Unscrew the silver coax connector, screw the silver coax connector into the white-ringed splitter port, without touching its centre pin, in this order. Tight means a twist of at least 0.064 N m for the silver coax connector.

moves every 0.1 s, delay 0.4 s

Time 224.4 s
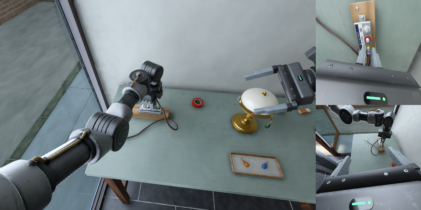C549 R572593338414549515506481598110e652575270 L498665388500600500545500589015e467610317

L499500500500561500500e494483512
L500500499499561500500
L500500499499562500500
L500500500500561499500e496479513
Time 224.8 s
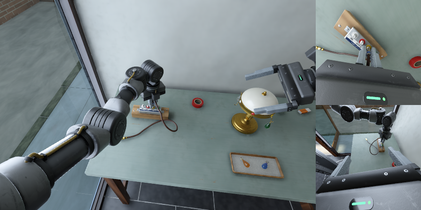C549 R572593338414549515506481598110e652575270 L497665388500600501594500535015e465607320

L500500500500558499500
L501500499500541499500
L500500499500523500491
L500500500500505500500
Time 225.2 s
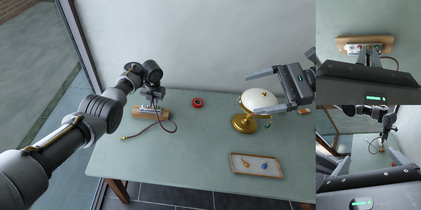C549 R572593338414549515506481598110e652575270 L497665388499600500590501456015e463599325

L499500500499494500500
L501500499499474499500
L500500499500455500500e501518491
L500500499500442500500
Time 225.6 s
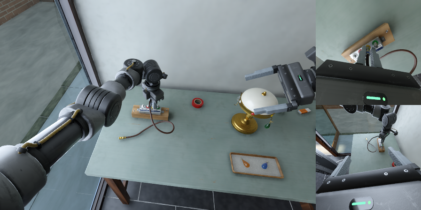C549 R572593338414549515506481598110e652575270 L497665388500600501559501419011e463594328

L500500499500438500500
L500500499500438499500
L500500499500439500500
L500500499500438500500
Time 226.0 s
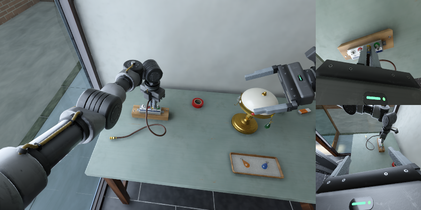C550 R572593338414549515506481598110e652575270 L497665388499600500585500447011e463596327

L500500499500438500500
L500500500500438500500
L500500499500442500500
L500500499500458500500
